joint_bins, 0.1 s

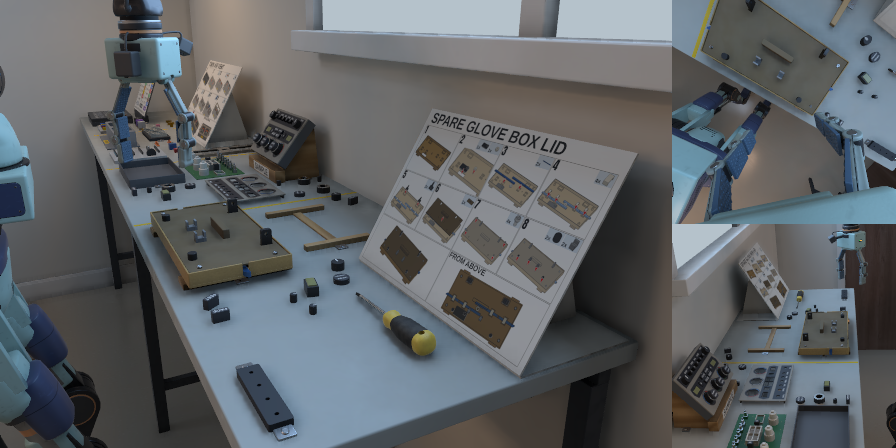R joints 10 1 -26 129 0 50 -82, 291 -198 214, -1 -1 -100, 71 -70 0, 101. Torso joints 416. Base. Camera 143 -1172 422, 41 85 -33, 90 -44 -1

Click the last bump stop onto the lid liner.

128 124 128 132 126 127 130 255 128 128 128 128
